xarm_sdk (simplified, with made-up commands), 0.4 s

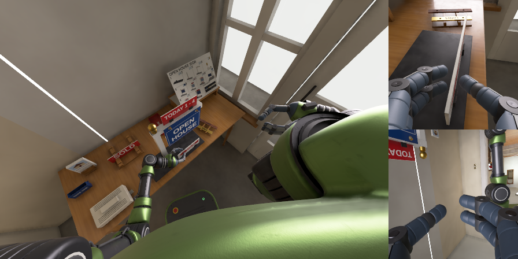R 248 -325 1275, 18 97 -16, -98 19 1, 16, tips 0 -17 145, 12 16 146, -12 16 146. L 444 -59 775, 46 -73 -50, -87 -50 -7, 14, tips 0 16 145, 12 -16 147, -12 -14 146. Base. Camera 97 -25 1619, 50 -18 -85, -34 -94 0
right.set_servo_cartesian([248.2, -324.9, 1275.4, 178.1, 80.7, -102.6])
right.set_gripper_position(111)
right.move_thumb(0.0, -17.4, 145.3)
right.move_index(11.5, 16.2, 146.2)
right.move_middle(-11.5, 16.1, 146.3)
left.set_servo_cartesian([444.0, -58.7, 775.5, -172.4, -59.6, -66.6])
left.set_gripper_position(97)
left.move_thumb(0.0, 16.4, 145.0)
left.move_index(11.5, -15.6, 146.7)
left.move_middle(-11.5, -14.5, 146.1)
base.move(0.0, 0.0, 0.0)

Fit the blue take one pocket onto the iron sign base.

right.set_gripper_position(110)
right.move_thumb(0.0, -17.5, 145.3)
right.move_index(11.5, 15.6, 146.1)
right.move_middle(-11.5, 16.2, 146.3)
left.set_servo_cartesian([444.3, -58.2, 778.8, -172.4, -59.6, -66.6])
left.set_gripper_position(115)
left.move_thumb(0.0, 17.4, 145.0)
left.move_index(11.5, -17.0, 146.7)
left.move_middle(-11.5, -16.1, 147.0)
base.move(0.0, 0.1, 0.0)
